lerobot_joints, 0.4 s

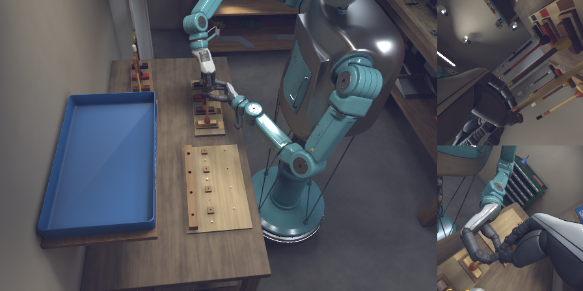R joints 98 34 -106 94 124 -53 -59, 436 -77 246, 0 -1 -100, -22 97 -1, 2, tips 16 39 124, 23 51 125, 6 60 126. L joints 20 16 -61 101 -65 -10 1, 440 -93 204, 96 -26 0, 26 96 -11, 2, tips 13 -23 126, 20 -39 112, 5 -41 110. Torso joints 395. Base. Camera 538 928 1104, -10 -63 -77, -99 11 4
{"right_j1.pos": 98.2, "right_j2.pos": 34.5, "right_j3.pos": -106.1, "right_j4.pos": 93.7, "right_j5.pos": 124.5, "right_j6.pos": -53.1, "right_j7.pos": -58.5, "right_grip.pos": 2, "right_thumb_x.pos": 16.1, "right_thumb_y.pos": 39.0, "right_thumb_z.pos": 123.6, "right_index_x.pos": 23.0, "right_index_y.pos": 51.5, "right_index_z.pos": 124.7, "right_middle_x.pos": 6.1, "right_middle_y.pos": 59.7, "right_middle_z.pos": 126.0, "left_j1.pos": 19.7, "left_j2.pos": 16.5, "left_j3.pos": -61.0, "left_j4.pos": 101.2, "left_j5.pos": -65.1, "left_j6.pos": -9.6, "left_j7.pos": 1.2, "left_grip.pos": 2, "left_thumb_x.pos": 12.7, "left_thumb_y.pos": -23.3, "left_thumb_z.pos": 125.8, "left_index_x.pos": 20.0, "left_index_y.pos": -39.1, "left_index_z.pos": 112.1, "left_middle_x.pos": 5.4, "left_middle_y.pos": -40.9, "left_middle_z.pos": 110.3, "t1.pos": 395.0, "forward.pos": 0.0, "left.pos": 0.0, "turn_left.pos": 0.0}

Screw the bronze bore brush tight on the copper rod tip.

{"right_j1.pos": 114.4, "right_j2.pos": 35.4, "right_j3.pos": -126.6, "right_j4.pos": 110.3, "right_j5.pos": 101.5, "right_j6.pos": -25.3, "right_j7.pos": -4.6, "right_grip.pos": 0, "right_thumb_x.pos": 15.1, "right_thumb_y.pos": 49.2, "right_thumb_z.pos": 120.2, "right_index_x.pos": 22.2, "right_index_y.pos": 48.8, "right_index_z.pos": 123.3, "right_middle_x.pos": 5.6, "right_middle_y.pos": 49.5, "right_middle_z.pos": 121.8, "left_j1.pos": 19.5, "left_j2.pos": 16.6, "left_j3.pos": -61.2, "left_j4.pos": 101.7, "left_j5.pos": -65.1, "left_j6.pos": -10.0, "left_j7.pos": 1.2, "left_grip.pos": 0, "left_thumb_x.pos": 16.0, "left_thumb_y.pos": -44.3, "left_thumb_z.pos": 121.5, "left_index_x.pos": 19.5, "left_index_y.pos": -30.7, "left_index_z.pos": 105.7, "left_middle_x.pos": 7.1, "left_middle_y.pos": -34.2, "left_middle_z.pos": 104.4, "t1.pos": 394.1, "forward.pos": 0.0, "left.pos": 0.2, "turn_left.pos": 0.0}
